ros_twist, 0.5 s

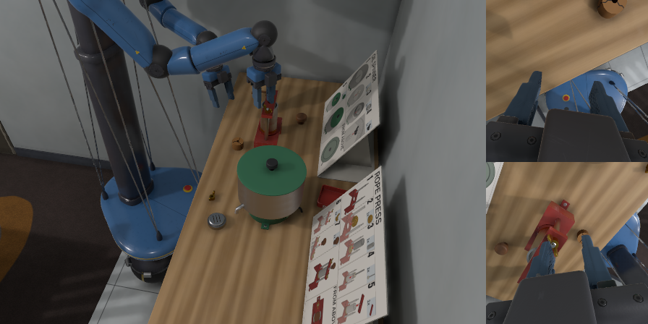R 547 38 261, 5 -3 -100, -46 -89 0, 38. L 319 150 104, 33 -10 -94, -28 -96 0, 64. Base. Camera 1049 -928 1083, -36 60 -71, 86 51 0

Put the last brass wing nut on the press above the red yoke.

right_twist: {linear: {x: -0.035, y: -0.134, z: -0.053}, angular: {x: 0.00, y: -0.04, z: 1.30}}
right_gripper: {position: 0.038}
left_twist: {linear: {x: 0.000, y: 0.000, z: 0.000}, angular: {x: 0.00, y: 0.00, z: 0.00}}
left_gripper: {position: 0.064}
cmd_vel: {linear: {x: 0.000, y: 0.000}, angular: {z: 0.000}}
